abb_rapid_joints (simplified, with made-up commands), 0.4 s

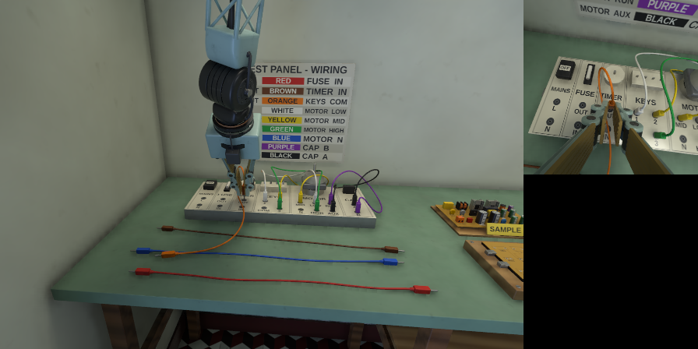R joints 52 54 110 66 -20 -31, 475 -738 84, 0 -50 -87, -100 0 0, 11. Torso joints 241. Base. Camera 361 2 416, 8 -93 -36, -100 -8 1
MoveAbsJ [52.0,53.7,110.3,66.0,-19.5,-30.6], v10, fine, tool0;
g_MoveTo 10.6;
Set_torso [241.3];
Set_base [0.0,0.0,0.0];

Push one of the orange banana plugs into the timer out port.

MoveAbsJ [52.1,54.5,110.2,63.8,-19.9,-28.3], v30, fine, tool0;
g_MoveTo 0.0;
Set_base [-0.2,0.0,0.0];
